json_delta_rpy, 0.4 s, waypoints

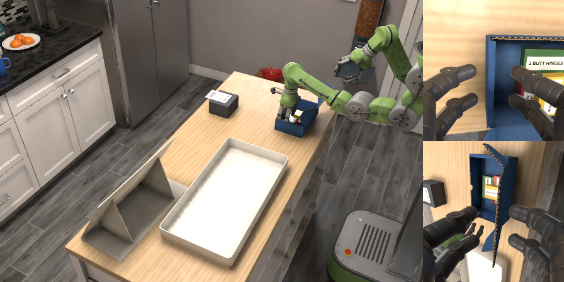R 403 -43 1168, 52 7 -85, -85 -7 -52, 33, tips 18 -25 147, 18 25 146, -18 25 147, -18 -25 147. L 583 107 979, 5 -12 -99, 0 -99 12, 36, tips 19 26 146, 18 -26 146, -18 -26 146, -18 26 146. Base. Camera 95 1631 2133, 39 -66 -64, -87 -50 -1

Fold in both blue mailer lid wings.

{"right": {"position": {"x": -4.1, "y": 8.2, "z": -0.6}, "rotation": {"roll": 2.0, "pitch": -0.4, "yaw": -4.0}, "grip": 0.27, "thumb": {"thumb_x": 0.0, "thumb_y": 0.0, "thumb_z": -0.8}, "index": {"index_x": 0.0, "index_y": 1.2, "index_z": -0.2}, "middle": {"middle_x": 0.0, "middle_y": 0.8, "middle_z": -0.3}, "ring": {"ring_x": 0.0, "ring_y": -0.2, "ring_z": -0.2}}, "left": {"position": {"x": 0.2, "y": -0.2, "z": -0.6}, "rotation": {"roll": 0.0, "pitch": -0.1, "yaw": 0.0}, "grip": 0.29, "thumb": {"thumb_x": 0.0, "thumb_y": 0.1, "thumb_z": 0.0}, "index": {"index_x": 0.0, "index_y": -0.4, "index_z": 0.2}, "middle": {"middle_x": 0.0, "middle_y": -0.1, "middle_z": -0.1}, "ring": {"ring_x": 0.0, "ring_y": 0.4, "ring_z": -0.4}}, "base": {"forward": 0.1, "left": -0.5, "turn_left": 0.1}}
